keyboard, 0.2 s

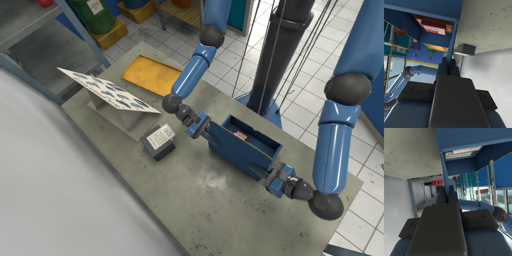R 13 667 255, 71 50 -50, 57 1 82, 9. L 138 665 155, -63 50 59, -68 2 -73, 9. Base. Camera 820, -11 90 43, 99 13 0

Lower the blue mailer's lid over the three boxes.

R> d1 w1 k1 j1 x9 L> d1 f1 w1 k1 j1 x9
